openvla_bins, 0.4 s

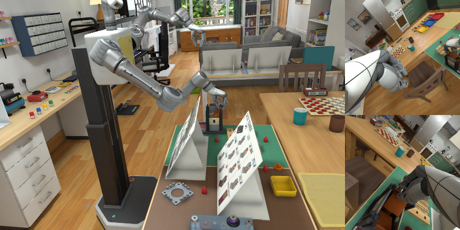R 297 -46 1561, 15 91 39, 99 -11 -12, 0, tips 17 43 134, 26 59 135, 8 57 136, -12 46 60. L 180 -480 1737, 9 91 40, -96 -3 27, 12, tips 16 -37 134, 26 -65 136, 7 -65 135, -11 -44 71. Base. Camera 769, -8 -91 -40

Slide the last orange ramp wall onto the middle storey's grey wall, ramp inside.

128 130 128 128 129 129 0 127 117 132 129 133 130 129 135 131 128 128 128 128 128 128 128 128 128 30 128 128 128 128 128 128 128 128 128 128 128 128 128 128 128
